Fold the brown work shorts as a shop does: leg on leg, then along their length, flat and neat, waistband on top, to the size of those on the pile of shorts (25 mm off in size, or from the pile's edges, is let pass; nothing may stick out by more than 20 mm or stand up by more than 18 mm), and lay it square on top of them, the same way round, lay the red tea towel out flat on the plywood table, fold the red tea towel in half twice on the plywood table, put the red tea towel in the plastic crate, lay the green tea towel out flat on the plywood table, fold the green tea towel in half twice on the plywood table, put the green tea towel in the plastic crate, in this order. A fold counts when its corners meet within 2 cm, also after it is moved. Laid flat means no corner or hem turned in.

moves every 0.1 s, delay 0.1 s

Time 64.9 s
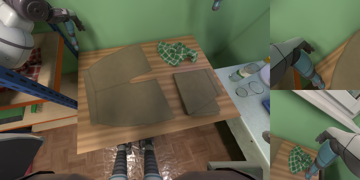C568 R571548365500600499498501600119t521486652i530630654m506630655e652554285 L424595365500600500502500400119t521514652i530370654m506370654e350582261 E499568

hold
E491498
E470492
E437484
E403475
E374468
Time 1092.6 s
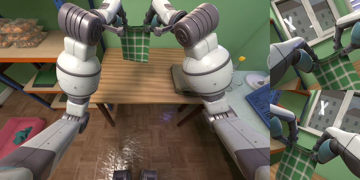C554 R515548378465571560487432573000t522544653i529565655m506564654e604614289 L486548378526573564491567427000t522454654i531435655m504439655e423625289 E500554

hold
hold
hold
Le487495502
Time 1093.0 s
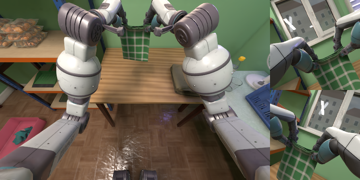C554 R515548378465571560487432573000t522544653i529565655m506564654e604614289 L486548378526573564491567427000t522454654i531435655m504439655e423625289 E500554

L499499501e471487504
Le460481505
Le457478505
Le458477504
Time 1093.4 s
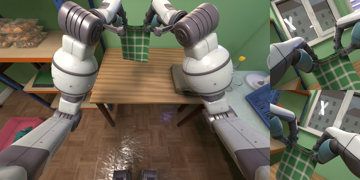C554 R515548378465571560487432572000t522544653i529565655m506564654e604614289 L486548378526573564491567427000t522454654i531435655m504439655e414621290 E500554

Le459475504
Le460473503
Le462472503
Le464470502
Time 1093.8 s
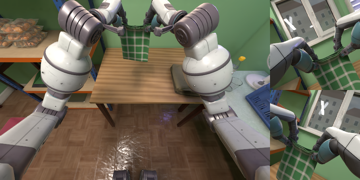C554 R515548378465571560487432572000t522544653i529565655m506564654e604614289 L487548378525573564491567427000t522454654i531435655m504439655e399611292 E500554

Le465469502
Le468469501
L498501500
hold
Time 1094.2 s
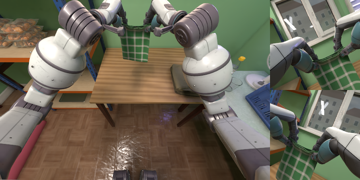C554 R515548378465571560487432572000t522544653i529565655m506564654e604614289 L487548378525573564491568427000t522454654i531435655m504439655e386599293 E500554

hold
hold
hold
Re508495500
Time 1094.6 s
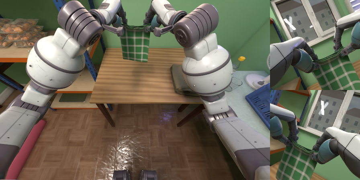C554 R515548378465571560487432573000t522544653i529565655m506564654e604614289 L486548378526573564491567427000t522454654i531435655m504439655e384598293 E500554

Re520486501
Re529478502
Re532475501
Re531473501
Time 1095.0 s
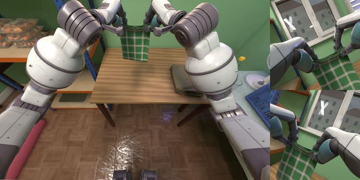C554 R515548378465571561487432572000t522544653i529565655m506564654e610610290 L486548378526573564491567427000t522454654i531435655m504439655e384598293 E500554

Re530472500 L499500501
Re523478500
hold
hold
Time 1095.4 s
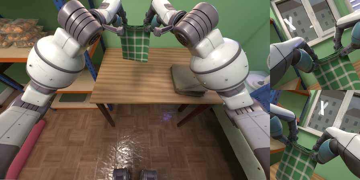C554 R515548378465571561487432572000t522544653i529565655m506564654e621599290 L487548378526573564491567427000t522454654i531435655m504439655e384598293 E500554

hold
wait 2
B501499494
B503497483
B505495468
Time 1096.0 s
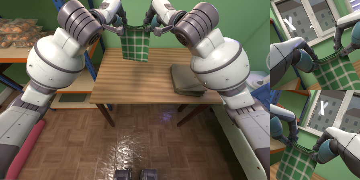C554 R515548378465571561487432572000t522544653i529565655m506564654e621599291 L487548378526573564491567427000t522454654i531435655m504439655e384598292 E500554

B506493455
B508491443
B509489434
B510488426
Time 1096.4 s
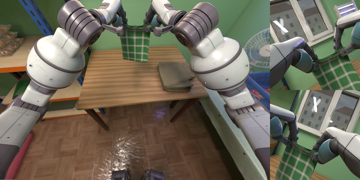C554 R515548378465571561487432572000t522544653i529565655m506564654e619599293 L487548378526573564491567427000t522454654i531435655m504439655e381598289 E500554

B511487422
B511487419
R501500500 B511486420
B510487422
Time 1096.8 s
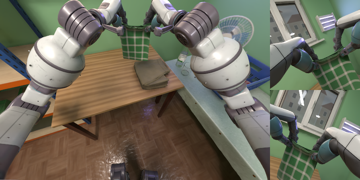C554 R515548378465571560487432573000t522544653i529565655m506564654e618599293 L487548378526573563491567427000t522454654i531435655m504439655e381598288 E500554

B510488428
B509490436
B508491446
B506493458
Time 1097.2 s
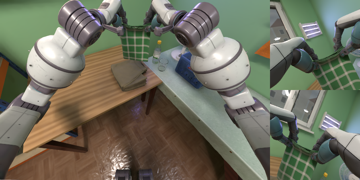C554 R515548378464571560487432573000t521544653i529565655m506564654e619599292 L486548378526573564491567427000t522454654i531435655m504439655e381598290 E500554

B504496471
B502498486
B504499491
B510498484
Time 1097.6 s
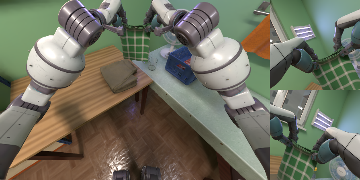C554 R515548378464571560487432572000t521544653i529565655m506564654e621599290 L486548378526573564491567427000t522454654i531435655m504439655e384598293 E500554

B520496468
B530494452
B538492439
B543490430
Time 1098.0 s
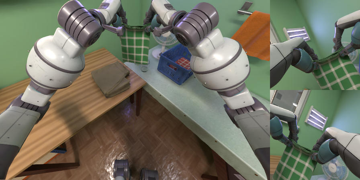C553 R515548378465571561487432572000t521544653i529565655m506564654e619599292 L487548378526572564491568427000t522454654i531435655m504439655e382598289 E500554

B546489425
B547489424
B546490426
Lm503512493 B543490431
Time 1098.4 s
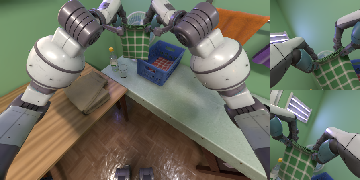C554 R515548378465571561487432573000t521544653i529565655m506564654e619599291 L487548378526573564491567427000t522454654i531435655m504439655e381598287 E500554

B537492440
B529494453
B520496467
B510498483
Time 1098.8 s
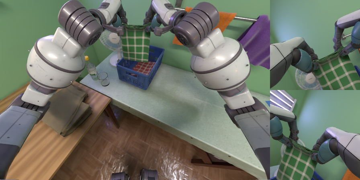C554 R515548378464572560487433573000t521545653i529565655m506564654e620598290 L486548378526573563491567426000t523454654i532434655m506439655e382598289 E500554

hold
hold
hold
hold
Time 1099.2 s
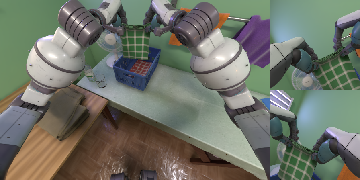C554 R515548378465571561487432572000t521545653i529565655m506564654e622599291 L486548378526573564491567427000t523454654i532434655m506439655e384598293 E500554

hold
hold
hold
hold
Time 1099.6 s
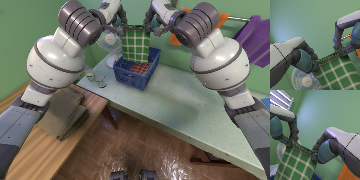C554 R515548378465571560487432573000t521545653i529565655m506564654e621599290 L486548378526573564491567427000t523454654i532434655m506439655e384598293 E500554

R500500500 L500500500
R500500500 L500500500
hold
hold
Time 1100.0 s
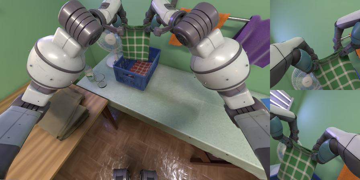C554 R515548378465571561487432573000t521545653i529565655m506564654e621599290 L487548378526573564491567427000t523454654i532434655m506439655e384598293 E500554

hold
hold
hold
hold
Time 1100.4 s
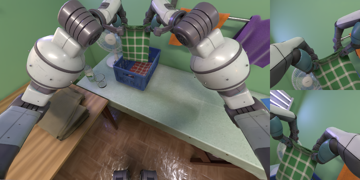C554 R515548378465571561487432573000t521545653i529565655m506564654e621599290 L487548378526573564491567427000t523454654i532434655m506439655e384598293 E500554

hold
hold
hold
hold
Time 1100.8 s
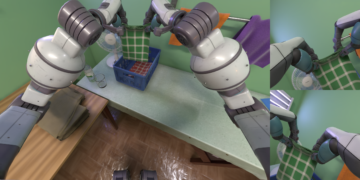C554 R515548378465571561487432573000t521545653i529565655m506564654e621599290 L487548378526573564491567427000t523454654i532434655m506439655e384598293 E500554

hold
R501500501 L500500501
R502500503500502500500 L501501505500502500500
R503501505501504500500 L503501511501503500500
